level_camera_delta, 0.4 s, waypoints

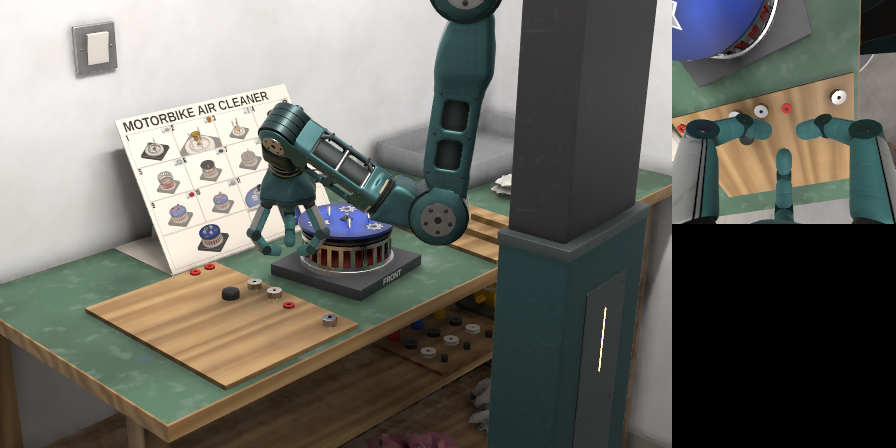R -79 637 1538, 0 100 0, 2 0 -100, 31, tips 0 -24 136, 21 12 136, -21 12 137. Base. Camera 1541, 0 36 93, 100 0 0

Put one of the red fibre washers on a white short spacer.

R499599493500530500501t500500500i501500500m499500500
